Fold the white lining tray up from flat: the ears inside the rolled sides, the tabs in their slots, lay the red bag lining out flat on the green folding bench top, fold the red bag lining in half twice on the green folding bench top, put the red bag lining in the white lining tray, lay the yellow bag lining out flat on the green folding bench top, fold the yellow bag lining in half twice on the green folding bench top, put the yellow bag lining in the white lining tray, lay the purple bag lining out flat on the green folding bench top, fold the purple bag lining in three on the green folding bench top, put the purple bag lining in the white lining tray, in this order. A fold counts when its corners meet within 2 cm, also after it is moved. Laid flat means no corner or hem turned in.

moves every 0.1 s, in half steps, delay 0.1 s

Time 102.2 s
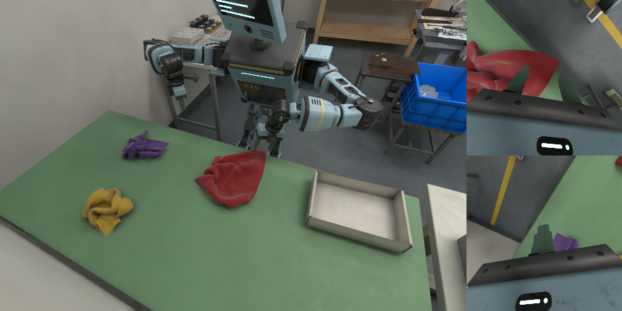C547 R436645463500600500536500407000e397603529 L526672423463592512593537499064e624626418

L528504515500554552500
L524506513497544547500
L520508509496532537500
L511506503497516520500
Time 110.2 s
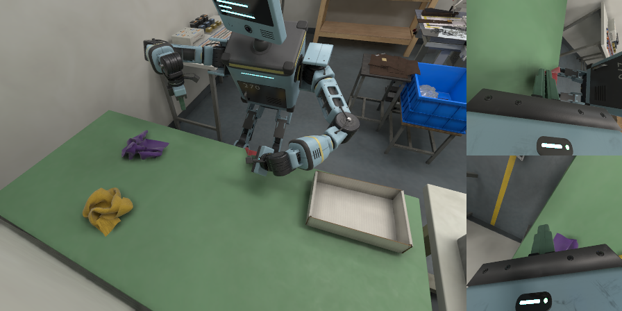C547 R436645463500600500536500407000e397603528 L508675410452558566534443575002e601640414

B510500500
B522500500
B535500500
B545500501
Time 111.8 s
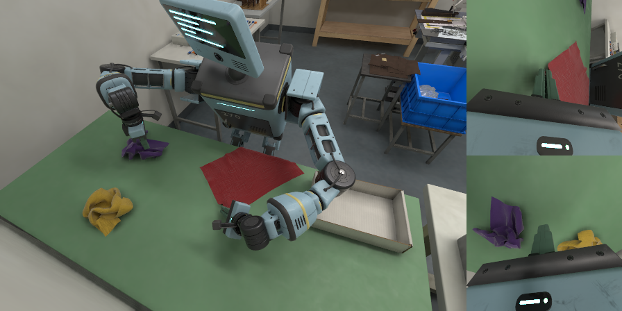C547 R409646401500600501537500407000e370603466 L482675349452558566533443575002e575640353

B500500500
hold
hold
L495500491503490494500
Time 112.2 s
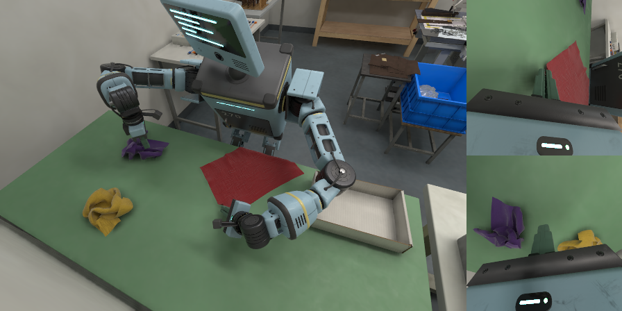C547 R409646401500600500537500407000e370603466 L482675349452558566533443575002e575640353

L491498484506478489500
L483500467510462482500
L476504454513448474500
L473504448515440469500e502476496
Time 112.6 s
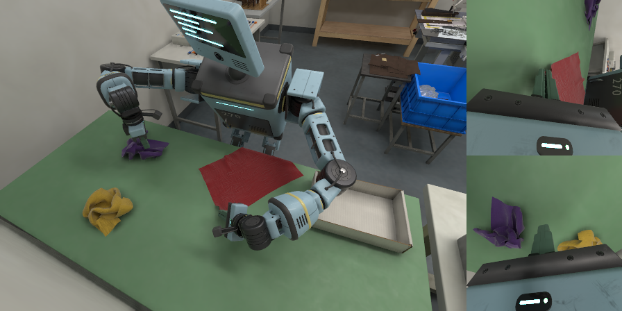C547 R409645401500600500537500407000e370603466 L478676342444560556505435575002e575639353

L472502447515436469500e496472493
L473504445518444472500e487476495
L476506446519452476500
L476506446519460482500
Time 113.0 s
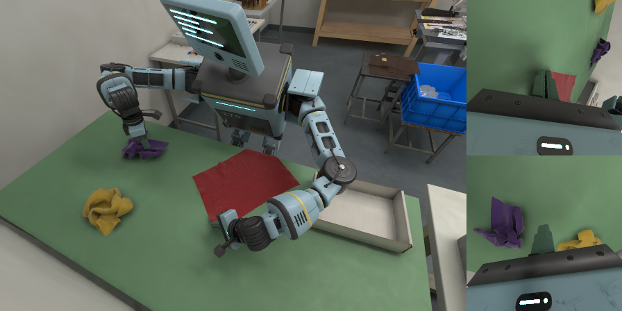C547 R409646401500600500537500407000e370603466 L473676331437566540463429559002e572634351

L475506444520464484500
L476508448520468486500
L477506453519472488500
L484504466513480490500
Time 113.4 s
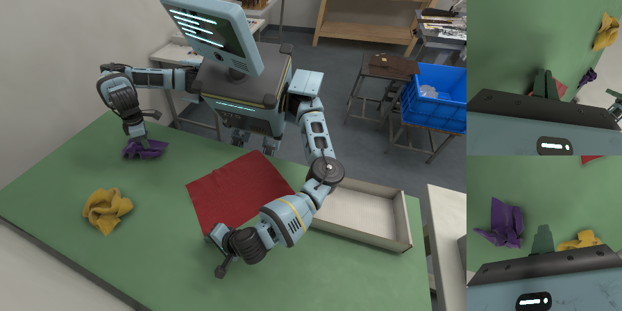C547 R409645401500600500537500407000e370603466 L468678321435567535445426539002e565634351

L491500481506488495513
L496496493
L497492497500498500516
L507492490
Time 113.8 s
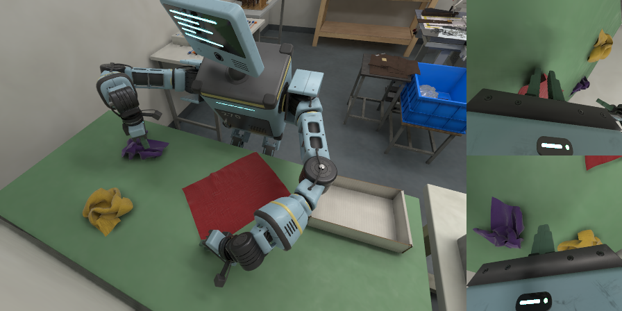C547 R409645401500600500537500407000e370603466 L466677317435568533440427531018e559633351

L518492481
L526480472
L531460471e504474496
L542444483e528464495
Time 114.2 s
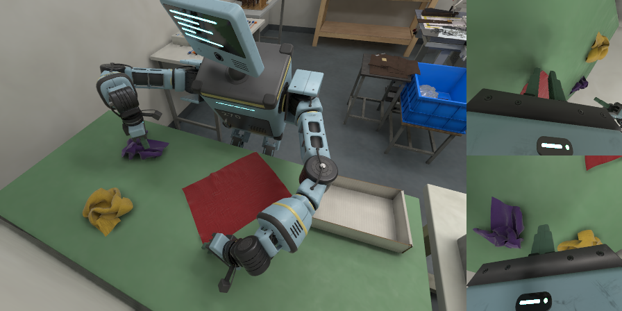C547 R409646401500600500537500407000e370603466 L471672312435568533440427531018e560630351

L551436499
L567444516
L583462529
L577474529
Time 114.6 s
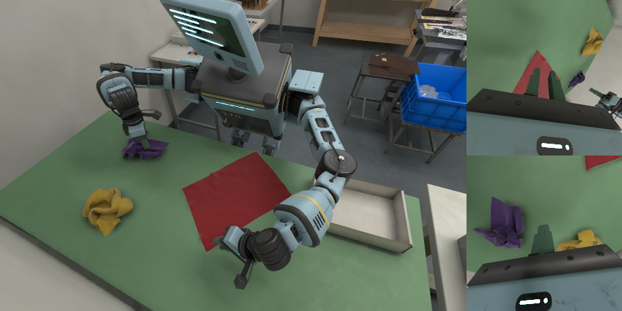C547 R409646401500600500537500407000e370602466 L483662314435568533440427532018e570625350

L557482523
L531490512
hold
hold
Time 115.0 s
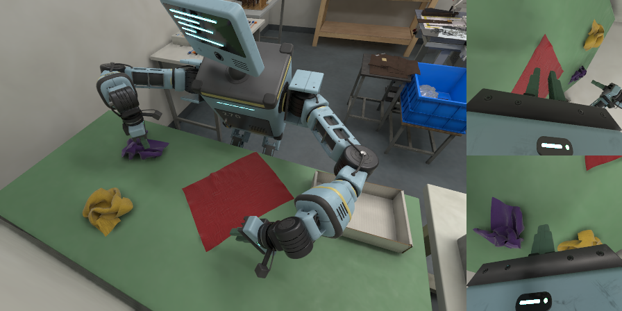C547 R409645401500600500537500407000e370602466 L493658318435568533440427532018e585624353

hold
hold
B498501500
B490504500
B476508500
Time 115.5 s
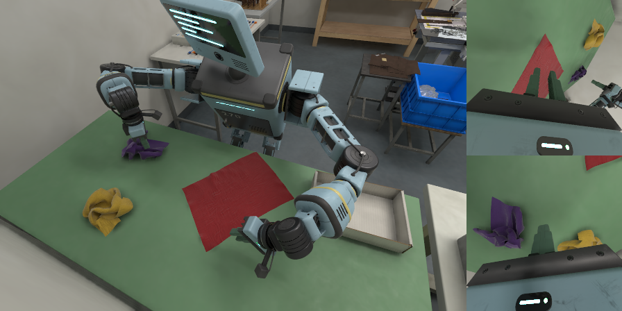C547 R409646401500600500537500407000e371602467 L493659318435568533440427532018e586624354

B462512500
B452516500
B445518500
B443519500
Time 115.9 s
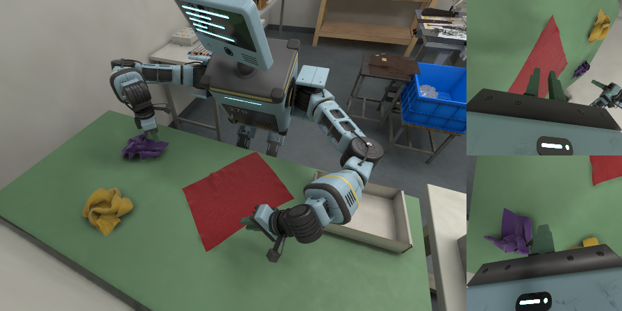C547 R421646415500600500537500407000e385602482 L506659331435568533440427532018e600624369

B446518501
B452516501
B461513500
B474509500
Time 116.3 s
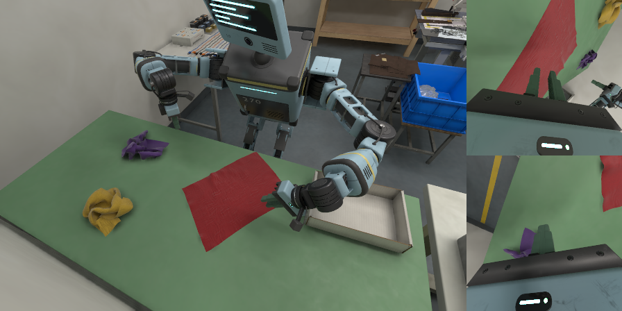C547 R436645431500600500537500407000e397602496 L521658347435568533440427532018e612624382

B488504500
hold
hold
hold
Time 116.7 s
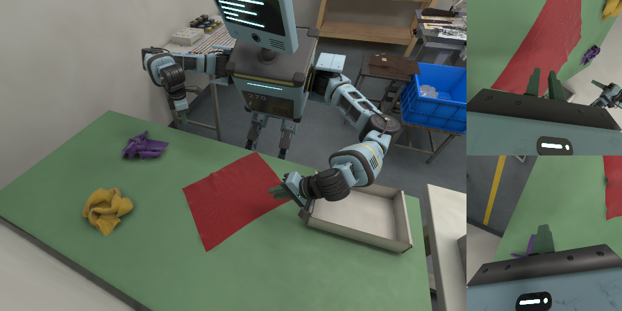C547 R441646436500600500537500407000e402602501 L525659352435568533440427531018e617624388

hold
hold
hold
hold
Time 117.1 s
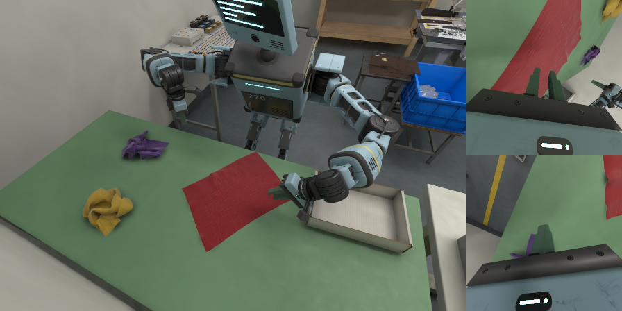C547 R441645436500600500537500407000e402602501 L525659352435568533440427532018e617624388

R505504485 L501500504486516502482
R508508468499498501500 L504500507467534503500
R511512445497496500500 L505502511450552506500
R515516431497494500500 L507502513438568507500
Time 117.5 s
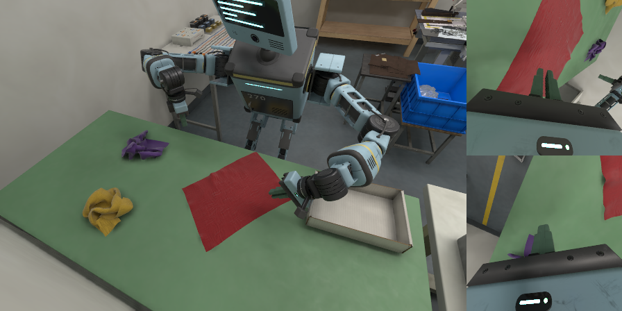C547 R442647431500600500538500407000e403602495 L526659353439572532448433552000e617624388

R518520426496494501500 L508504517432578507500e499488499
R518522426496494501500 L508506517435584504500e497486500
R516524427496494501500 L509508516439586502500e492488497
R516528424496494501500 L507510516443588501500e493490498
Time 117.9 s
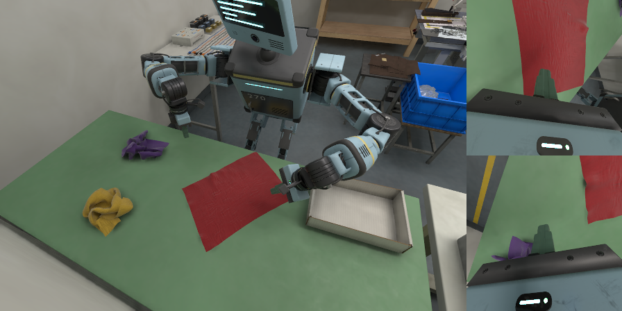C547 R446651416500600497542498409000e409603482 L527660357453585525495469595000e616621387

R516528424496496501500 L508512514448590500500e493490498
R518530426494496500500 L509514516451594497500
R516532427494494500500 L508514517456594495500
R516534424496494501500e538514447 L505518517459598492500
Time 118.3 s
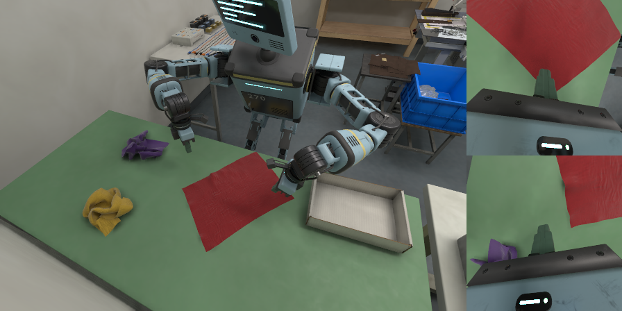C547 R449657399499600495545495411000e416607469 L529663360468593517558505581000e614620387

R516536424494494503500e543512446 L507520516465598489500
R518538426494494503500e544516447 L509522516469600488500
R516542427496496501500 L509524516474600487500e480494497
R516544427496496501500 L507528516478598485500e480496497
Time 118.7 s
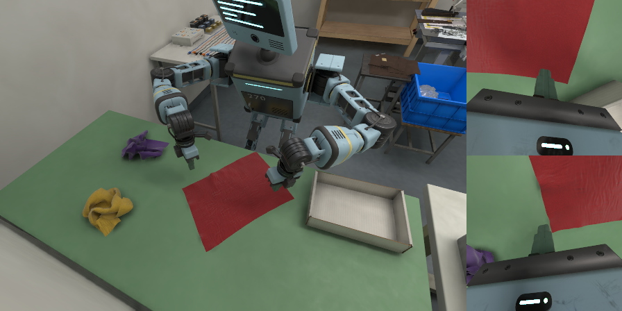C547 R452664385498600492549494413000e423609461 L531666363484598510595513528000e611620386

R515554437496496501500 L507540513482586484500e480504497
R511562451497496500500 L505550511488568487500e483514497
R505558470 L503552506493540493500e490518498
R502554490 L503552503497516497500
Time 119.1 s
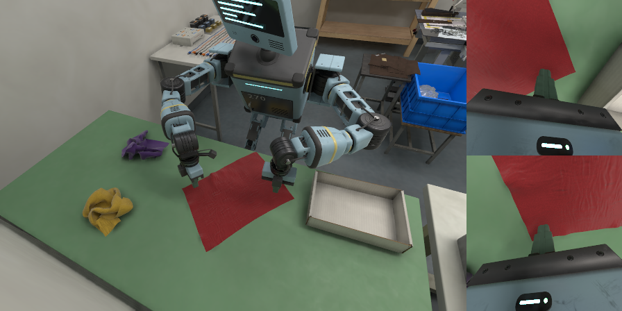C547 R456675372498599490551492415000e434616451 L532674366498600501594502465000e608620386

R499534499499500501500 L501534501
R497516500 L503516500
R492504500 L508508500
R486506500499498501500 L514508500501498499500
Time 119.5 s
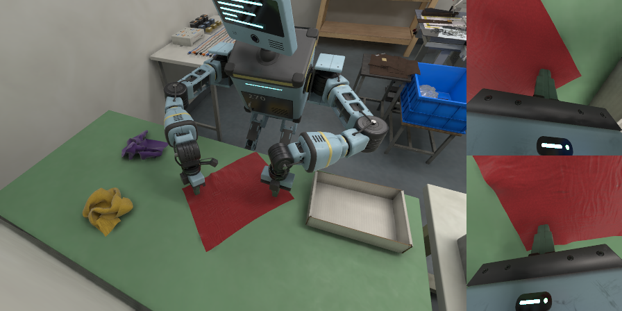C547 R456683370498599489552492415000e435620450 L532681367499600499591500459000e608624386

R482504495497494503500 L515508510501492499500
R483504485493486504500 L511508526501484499500
R488504470486472508500 L501508551501472499500
R494504459480462514500 L492508573501460499500
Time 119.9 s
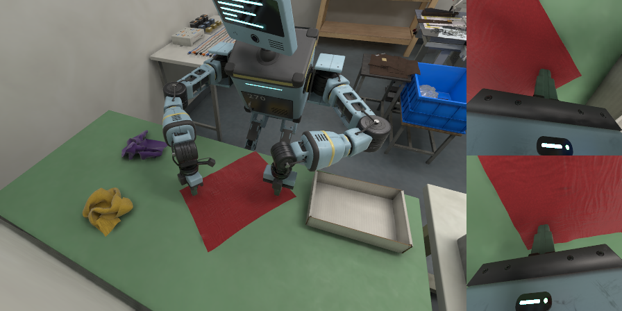C547 R453682368497599485559489420000e434620450 L534681370500600500594500466000e611624386

R500504456481458515500 L483508584500456500500e494502500
R504504460484458515500 L478506584500456500500e482500498
R508504465487460515500 L471506583501458499500e470500495
R511504473490462512500 L468506580501460499500
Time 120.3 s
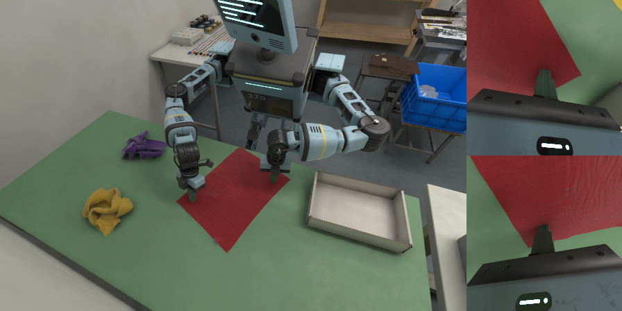C547 R453682360493595470581488442000e436621449 L531682387499600499600501496000e607624386

R509504480493470510500 L474506566501468499500
R506504483494478508500 L480506546503476500500
L489506527
R500504497499496501500
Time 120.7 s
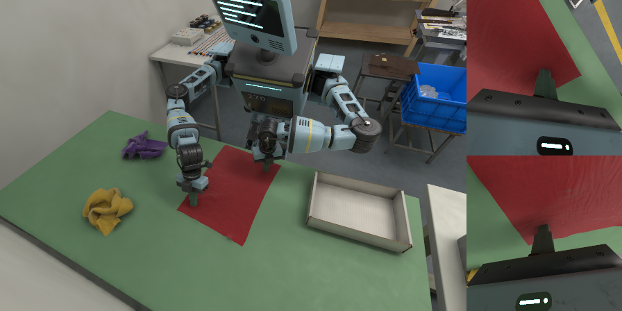C547 R455682356493593464591492460000e437622449 L526682399500600500599500517000e602625385

hold
hold
R501506507504500499500e501494499 L502506514500498500500
R504506516510498499500 L508506529500496500500
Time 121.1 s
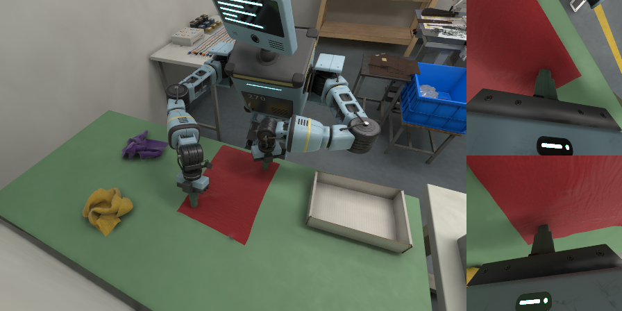C547 R455682356493593464592492461000e437621449 L525682400500600500598500517000e602624385

R508506529514494498500 L511506547501494499500
R510508537517494498500 L515506557501492499500
R509508536517494498500 L511506553501494499500
R508504529516496499500 L507504540501494499500
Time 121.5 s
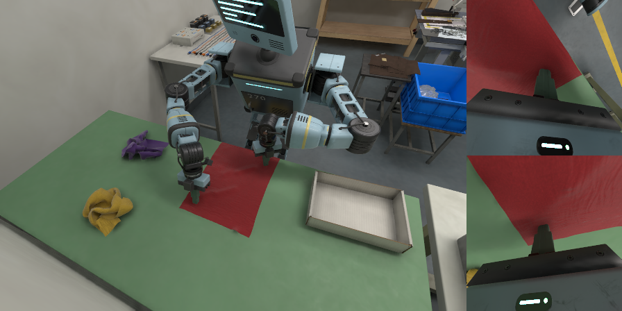C547 R456682362495596473593494463000e436620449 L528682410499600499598501521000e601625385

R507496519511498497500 L505496523
R505482514506498497540 L504484510501500501540
R508470531500500492540 L507472504504506507540
R515468557498500486540e442480544 L511468503505512514540
